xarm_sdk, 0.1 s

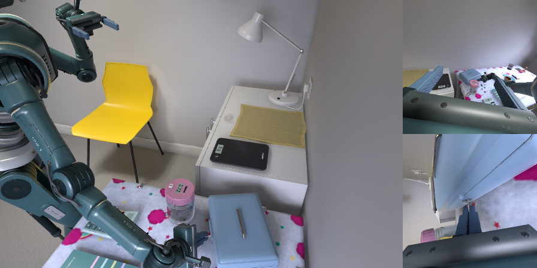R 412 -610 34, 79 36 -49, -25 -54 -80, 2. L 335 -37 523, 37 -92 -16, -93 -36 -7, 110. Camera 140 -1072 757, 41 73 -55, 87 -49 0
right.set_servo_cartesian([411.7, -609.8, 34.2, -121.4, -19.5, -54.1])
right.set_gripper_position(13)
left.set_servo_cartesian([334.9, -36.5, 523.0, -155.5, -80.1, -93.0])
left.set_gripper_position(850)

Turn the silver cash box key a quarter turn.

right.set_servo_cartesian([412.4, -610.5, 34.1, -128.1, -22.8, -51.7])
right.set_gripper_position(0)
left.set_servo_cartesian([334.8, -36.1, 522.9, -155.5, -80.1, -93.0])
